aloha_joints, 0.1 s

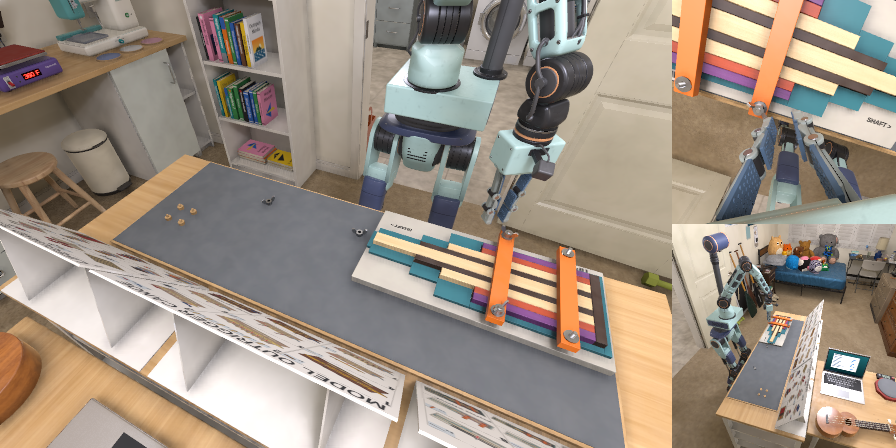R joints -22 29 18 125 -19 29 20, 340 239 129, 0 0 -100, 56 -83 0, 25. Torso joints 427. Base. Camera 949 151 610, -64 -31 -71, -42 91 -1
[-0.383, 0.510, 0.315, 2.174, -0.325, 0.498, 0.352, 0.18, 0.427, 0.000, 0.000, 0.000]

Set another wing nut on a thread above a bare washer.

[-0.273, 0.457, 0.294, 2.250, -0.293, 0.466, 0.311, 0.18, 0.427, 0.000, 0.000, 0.000]
